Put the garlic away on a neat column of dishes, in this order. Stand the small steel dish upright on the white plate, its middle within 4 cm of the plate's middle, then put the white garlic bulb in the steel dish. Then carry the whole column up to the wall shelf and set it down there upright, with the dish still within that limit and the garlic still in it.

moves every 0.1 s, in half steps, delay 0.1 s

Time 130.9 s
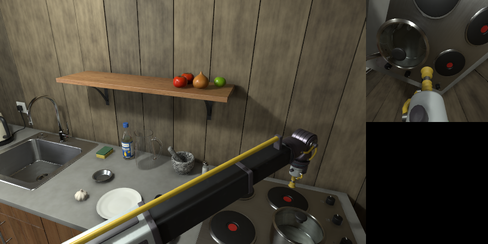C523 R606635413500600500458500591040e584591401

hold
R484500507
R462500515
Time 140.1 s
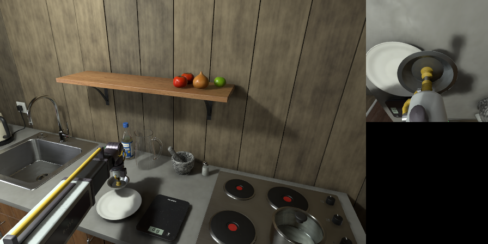C523 R429677463500600500511500599000e425626440

R538516437
R524512459
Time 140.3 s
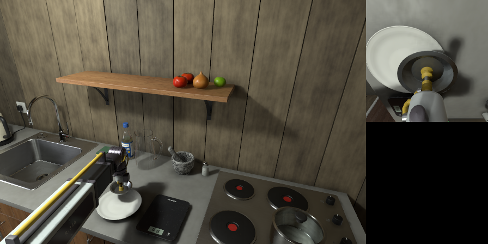C523 R433678456500600500511500599000e429627433

R511508483
R501502499
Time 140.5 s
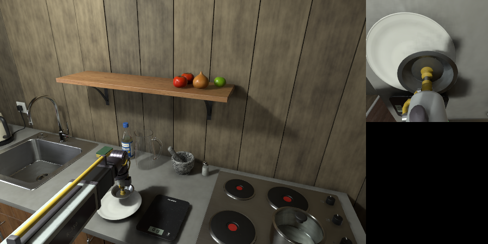C523 R435679452500600500511500599000e431629428

hold
hold
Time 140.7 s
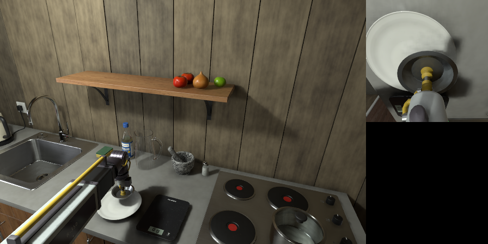C523 R435680452500600500511500599000e431629428

R500508500
R501520501
R503528503
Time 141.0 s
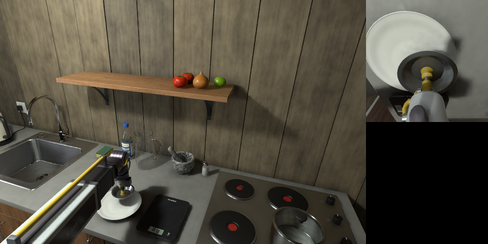C523 R435680452500600500511500599000e431629428

R503528503
R501526501
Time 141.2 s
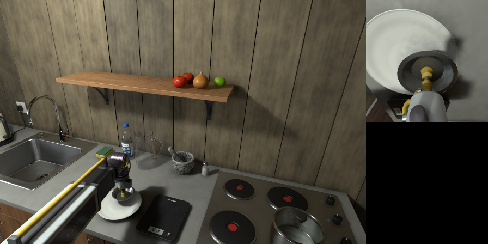C523 R436683453500600500511500599000e431632428

R500522500
R500516500
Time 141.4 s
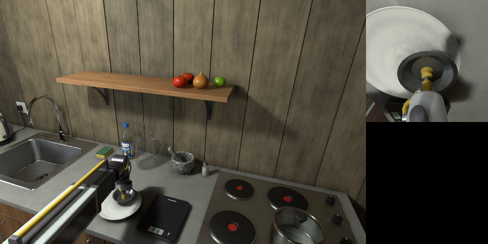C523 R436686453500600500511500599000e432634428

R500508500
R500504500
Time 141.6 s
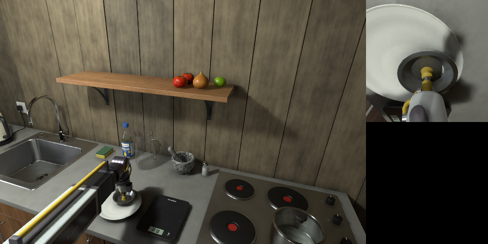C523 R436688453500600500511500599000e431636428

hold
hold
R500504500499500501530
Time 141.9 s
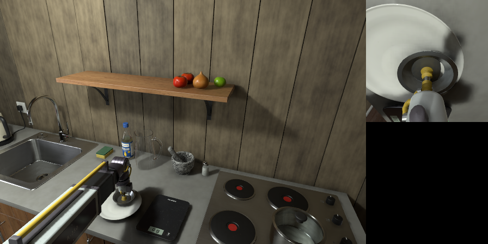C523 R436688453500600500511500599000e431636428

hold
R500504500500500500500
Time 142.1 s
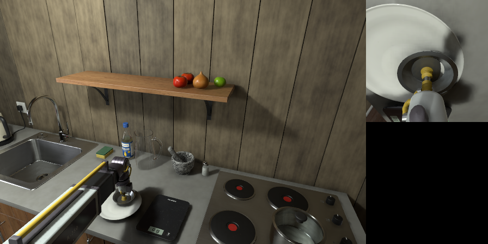C523 R436688453500600500511500599000e432636428

hold
hold
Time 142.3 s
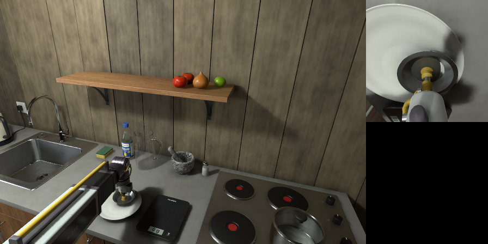C523 R436688453500600500511500599040e432636428

hold
R500492500
R500472500
